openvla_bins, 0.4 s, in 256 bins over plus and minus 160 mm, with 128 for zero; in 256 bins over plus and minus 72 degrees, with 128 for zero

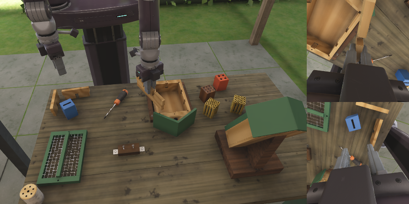R -359 -130 855, 0 70 72, -56 -60 58, 41. L -14 -52 899, -1 70 72, -82 40 -40, 12. Base. Camera 763, 0 -70 -71

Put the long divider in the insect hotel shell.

118 140 139 128 149 149 100 169 114 146 128 147 148 19 128 128 128
